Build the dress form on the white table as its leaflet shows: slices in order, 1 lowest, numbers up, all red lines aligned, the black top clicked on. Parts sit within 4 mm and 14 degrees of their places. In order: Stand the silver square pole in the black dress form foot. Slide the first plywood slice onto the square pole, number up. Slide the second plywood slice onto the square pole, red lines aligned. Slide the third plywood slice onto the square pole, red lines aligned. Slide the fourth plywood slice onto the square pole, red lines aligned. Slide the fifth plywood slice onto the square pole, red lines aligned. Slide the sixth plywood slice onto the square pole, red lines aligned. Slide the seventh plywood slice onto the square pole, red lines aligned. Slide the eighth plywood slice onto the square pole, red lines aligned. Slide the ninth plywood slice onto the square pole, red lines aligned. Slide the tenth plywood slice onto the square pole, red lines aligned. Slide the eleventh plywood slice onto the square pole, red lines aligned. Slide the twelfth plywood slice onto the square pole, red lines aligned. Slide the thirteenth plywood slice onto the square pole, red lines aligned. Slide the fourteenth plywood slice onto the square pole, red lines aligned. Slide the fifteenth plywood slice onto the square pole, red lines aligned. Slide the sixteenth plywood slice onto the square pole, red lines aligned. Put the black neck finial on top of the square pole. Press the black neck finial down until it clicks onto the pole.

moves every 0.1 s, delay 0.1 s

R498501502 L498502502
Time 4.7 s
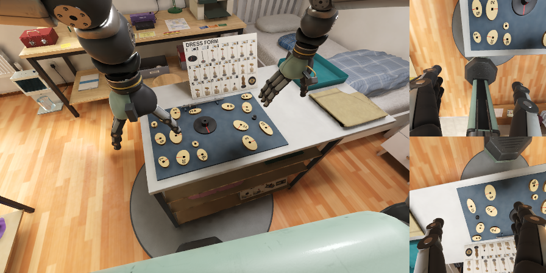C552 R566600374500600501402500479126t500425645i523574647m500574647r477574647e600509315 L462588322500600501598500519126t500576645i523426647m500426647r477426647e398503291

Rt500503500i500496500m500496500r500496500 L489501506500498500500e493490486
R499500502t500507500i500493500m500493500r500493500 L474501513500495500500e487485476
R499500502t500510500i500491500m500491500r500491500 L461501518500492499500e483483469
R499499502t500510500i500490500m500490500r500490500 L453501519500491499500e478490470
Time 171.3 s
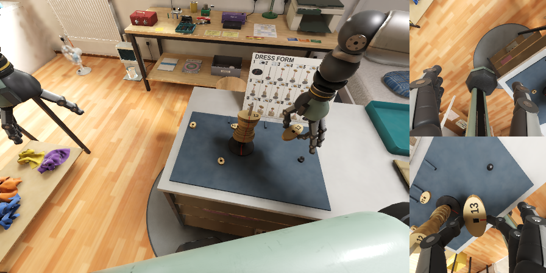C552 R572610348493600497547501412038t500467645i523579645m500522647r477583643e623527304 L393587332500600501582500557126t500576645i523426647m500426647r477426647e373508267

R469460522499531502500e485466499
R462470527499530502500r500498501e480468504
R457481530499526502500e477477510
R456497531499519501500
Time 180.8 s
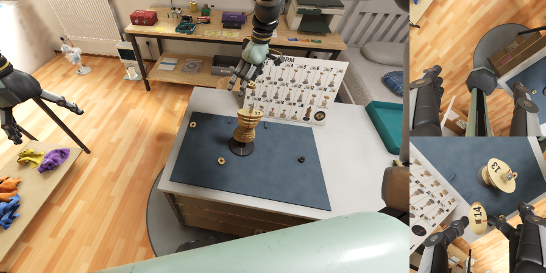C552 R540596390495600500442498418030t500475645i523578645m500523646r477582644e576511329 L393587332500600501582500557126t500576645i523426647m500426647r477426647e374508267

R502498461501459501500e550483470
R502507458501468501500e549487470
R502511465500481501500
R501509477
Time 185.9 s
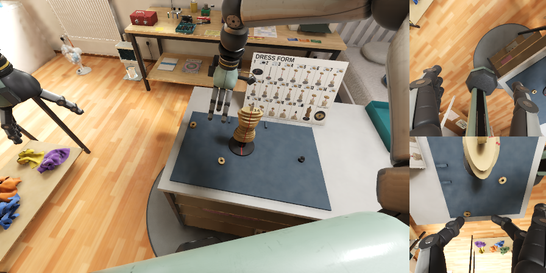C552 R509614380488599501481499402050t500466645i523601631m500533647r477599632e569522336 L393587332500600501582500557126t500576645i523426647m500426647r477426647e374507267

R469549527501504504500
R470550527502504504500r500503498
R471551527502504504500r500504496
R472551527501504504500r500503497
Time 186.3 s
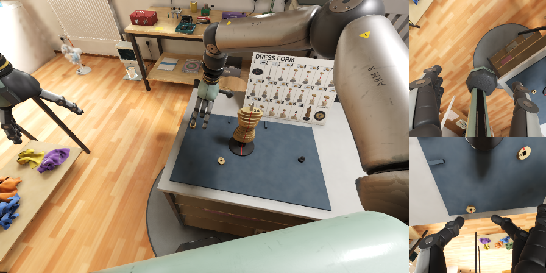C552 R497632389483599503476499403050t500465645i523602629m500533647r477600631e558534340 L393587332500600501582500557126t500576645i523426647m500426647r477426647e374507267

R474552526501503503500
R477551524501502502500
R485542518
R493531512501501501500
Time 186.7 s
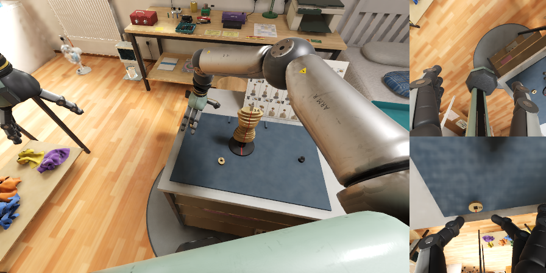C552 R485653398480598504472498404050t500465645i523602629m500533647r477603629e538555340 L393587332500600501582499557126t500576645i523426647m500426647r477426647e374507266

R498519508
hold
hold
hold
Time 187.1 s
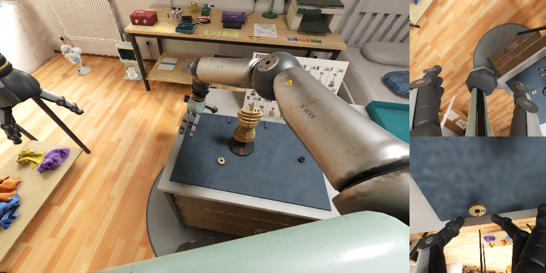C552 R485657399479598505472499404050t500465645i523602629m500533647r477603629e537559340 L393587332500600501582499557126t500576645i523426647m500426647r477426647e374507267

R500512505t500502500m500498500
R501520505t500505500m500495500
R501521505m500495500
R501518505t500505500m500495500
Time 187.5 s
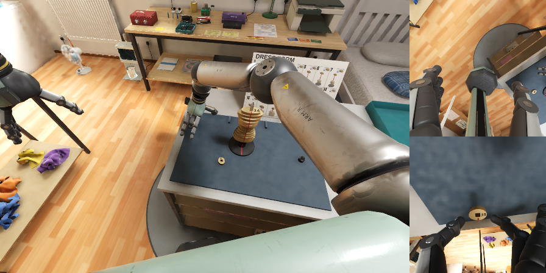C552 R485662399479598505472499404043t500469645i523602629m500530647r477603629e535562339 L393587332500600501582499557126t500576645i523426647m500426647r477426647e374507267

R500514505t500505500m500495500
R500511504t500505500m500495500
R500508505t500505500m500495500
R500507505t500505500m500495500
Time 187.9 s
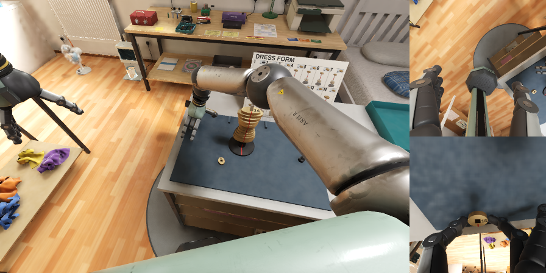C552 R485664399479598506472500404036t500472645i523602629m500526647r477603629e534564339 L393587332500600501582499557126t500576645i523426647m500426647r477426647e374507267

Rt500501500m500498500
R500504505t500504499i500498502m500493498r500498502
R501489504499500499500t500506498i500494505m500488497r500494505
R502469504499497499500i500494505m500491497
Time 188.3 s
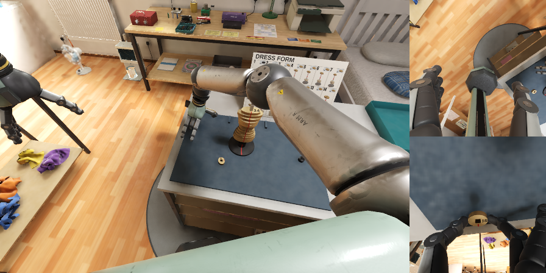C552 R485663399479598505472499404034t500473645i523602630m500525647r477602630e534564339 L393587332500600501582499557126t500576645i523426647m500426647r477426647e374507267

R504454503500490498500i500494505m500492498r500494505
R506448501500482497500t500504499i500494505m500495499r500494505
R509448499500475497500i500493505r500493505
R512450498500470496500i500496503m500493498r500496503
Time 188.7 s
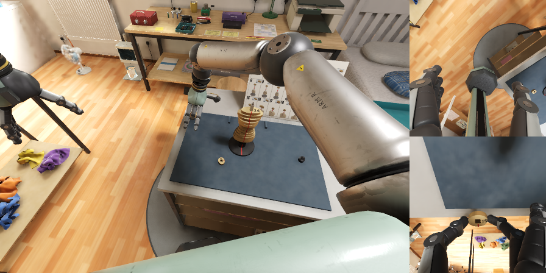C552 R487639398481598502497502400034t500474645i523593637m500525647r477593637e540545341 L393587332500600501582499557126t500576645i523426647m500426647r477426647e374507267

R516452497499468496500t500505499m500492498e521451495
R519453494498467497500i500497501m500491498r500497502e523456494
R524455492498467498500t500506498i500497502m500490497e527455492
R527457490498467498500t500507498i500495503m500489497r500496502e530456490
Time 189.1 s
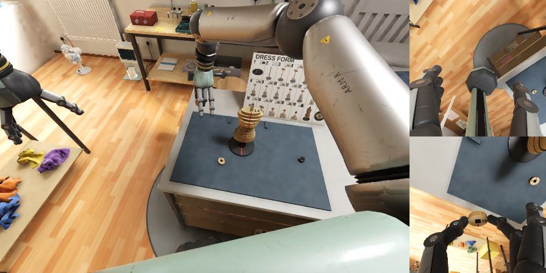C552 R495617393486599494545501411033t500474645i523589639m500525647r477590639e543530338 L393588332500600501582499557126t500576645i523426647m500426647r477426647e374508267

R532461488497467499500i500493504r500495503e533457488
R535464486497467500500i500495503r500495503
R539469483497467500500i500496502r500494503
R542475481496467501500i500496502r500496502
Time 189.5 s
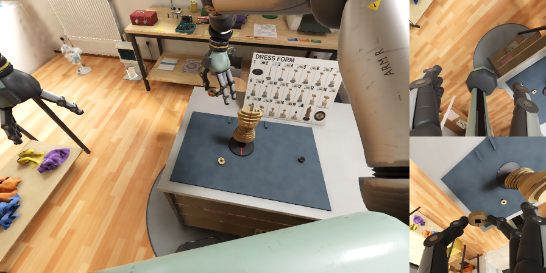C552 R510601385492599487582500443033t500474645i523583643m500525647r477584643e552515334 L393588332500600501582499557126t500576645i523426647m500426647r477426647e374508267

R545483479495469501500e545468481
R548490478496471501500i500497501r500497501e549473480
R547498479497478501500
R545505480497486501500i500498501r500497501
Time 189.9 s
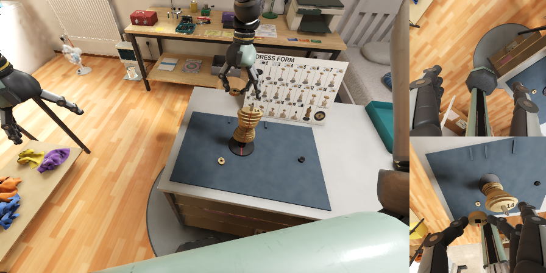C552 R530595375496598481598500481033t500474645i523579645m500525647r477579644e567507328 L393587332500600501582499557126t500576645i523426647m500426647r477426647e374508267

R534508485498493501500
R522508491t500506499m500491498
R510505497t500505499i500501499m500492498r500501500
R503503501t500503500i500505497m500495499r500505498
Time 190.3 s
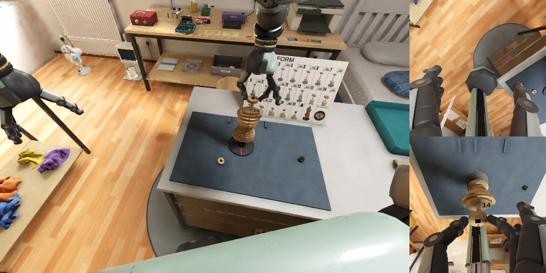C552 R540598369496598480599501488033t500474645i523578645m500525647r477579645e577506326 L393587332500600501582500557126t500576645i523426647m500426647r477426647e373508267

Rt500503499i500508496r500508496
Rt500504499i500509496r500508496
Ri500507496r500507496
R500503504499499500500
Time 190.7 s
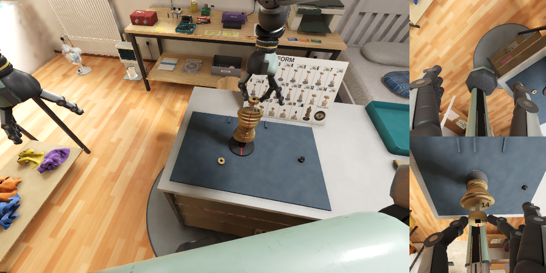C552 R541598369497598479599501488034t500473645i523587641m500525647r477587641e577506325 L393587332500600501582500557126t500576645i523426647m500426647r477426647e374508267

R500505504e515498493
R500507504e518500494
R500507504i500502499r500501499e520500493
R500507503
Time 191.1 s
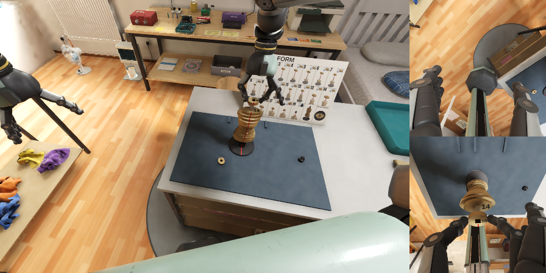C552 R540600370497598479599501489034t500473645i523590639m500525647r477590639e577509327 L393587332500600501582500557126t500576645i523426647m500426647r477426647e374507267

R501507502
R501506502
R500506502
R500507503
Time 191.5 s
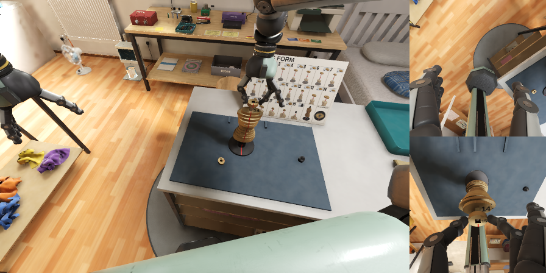C552 R541602370497598479599501489034t500473645i523591638m500525647r477590638e578510328 L393587332500600501582500557126t500576645i523426647m500426647r477426647e373507267

R500507503
R500507503
R500507503
R501507503
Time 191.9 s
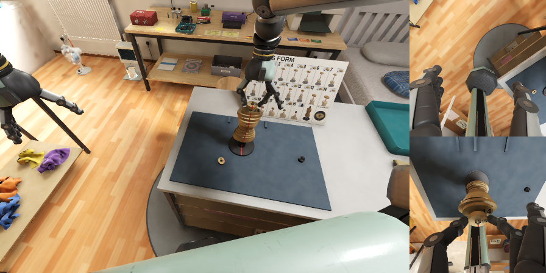C552 R540604370497598479599501489034t500473645i523591638m500525647r477590638e578511328 L393587332500600501582500557126t500576645i523426647m500426647r477426647e374507267

R501506502
R501506502
R500507503
R500507503
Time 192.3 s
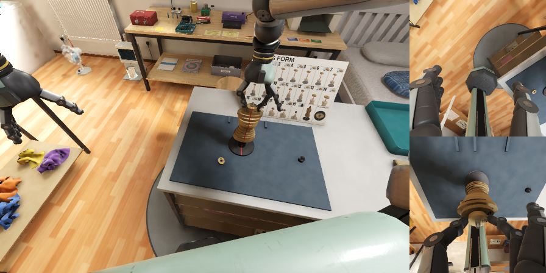C552 R540607370497598479599501488034t500473645i523591638m500525647r477590638e578512329 L393587332500600501582500557126t500576645i523426647m500426647r477426647e373507267

R500506503
hold
hold
hold
